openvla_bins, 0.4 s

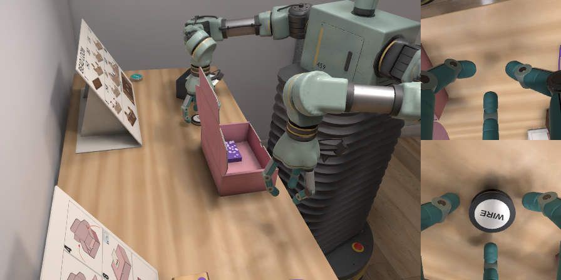R -38 -86 1253, -4 82 57, 24 56 -79, 76, tips 0 -46 147, 40 23 147, -40 23 146. L 171 110 819, -5 82 57, 53 50 -68, 38, tips 0 27 147, 24 -14 147, -23 -14 147. Base. Camera 675, 4 -82 -57

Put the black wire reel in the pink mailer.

128 134 132 128 128 128 137 128 128 128 128 128 128 128 128 128 128 128 128 128 128 128 68 128 128 128 128 128 128 128 128 128 128 128 128
